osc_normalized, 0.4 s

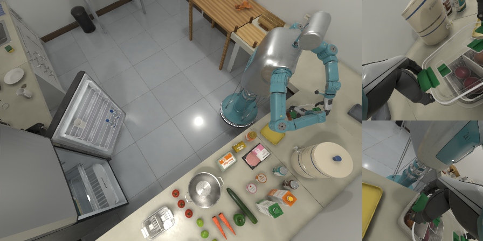R 331 -251 746, 0 0 -100, -65 76 0, 61, tips 17 10 125, 21 83 126, 6 88 126. L 511 -126 746, 0 0 -100, -62 79 0, 63, tips 13 -7 124, 19 -86 125, 4 -85 125. Base. Camera -215 -1061 1974, -20 30 -93, 90 42 -6

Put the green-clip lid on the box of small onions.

[-0.067, -0.091, -0.088, 0.000, 0.000, 0.000, -0.22, -0.001, -0.006, -0.001, 0.000, 0.000, 0.000, 0.000, 0.000, 0.000, -0.070, -0.092, -0.086, 0.000, 0.000, 0.000, -0.28, 0.000, 0.000, 0.000, 0.000, 0.000, 0.000, 0.000, 0.000, 0.000, 0.000, 0.000, 0.000]
